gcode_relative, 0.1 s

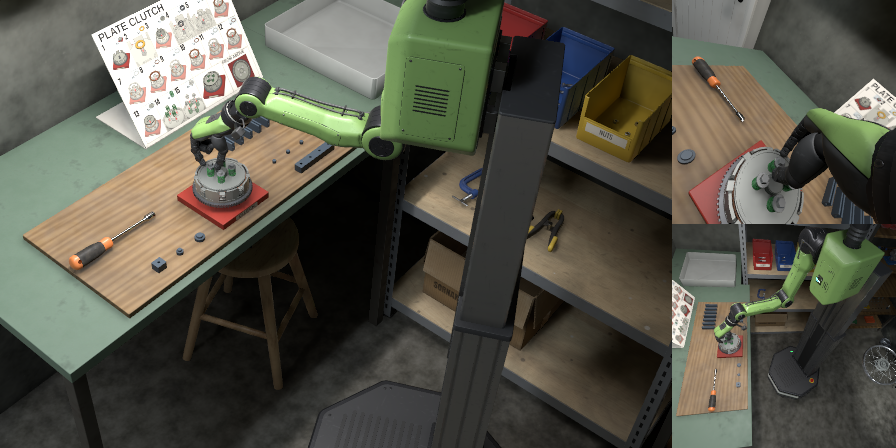R 542 -183 974, 0 0 -100, 100 -9 0, 10, tips 15 29 125, 15 65 126, 7 45 77, -10 40 68. Base. Camera -66 1321 2317, 15 -71 -69, -97 -24 4

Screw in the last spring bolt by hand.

G91 G1 X0.0 Y0.0 Z0.0 A0.0 B0.0 C0.0 S7.6
M100 (thumb) -4.6 2.9 0.0
M100 (index) 5.1 -2.2 0.0
